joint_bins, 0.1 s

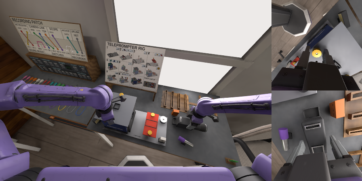R joints 140 50 -1 122 -72 -41 -22, 377 -355 881, 0 0 -100, 97 -26 0, 76. L joints 112 50 66 136 -58 -90 -142, 342 135 1013, 0 0 -100, 94 34 0, 39. Torso joints 820. Base. Head 0 52. Camera 126 0 1530, 62 0 -78, 0 -100 0

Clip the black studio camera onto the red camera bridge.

125 128 130 126 127 128 129 206 134 128 130 127 136 125 132 106 128 128 128 128 128 128
